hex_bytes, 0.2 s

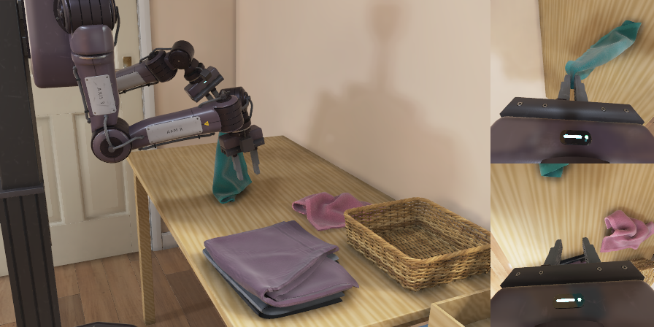R 12 481 1317, 20 98 8, 90 -21 39, 40. L -71 355 1561, 55 80 24, -74 60 -32, 7. Base. Camera 623, 0 33 95, 100 -1 0

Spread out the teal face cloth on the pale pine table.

8047FE7FD800800800A3D7018D68D774080A806F3E800800800
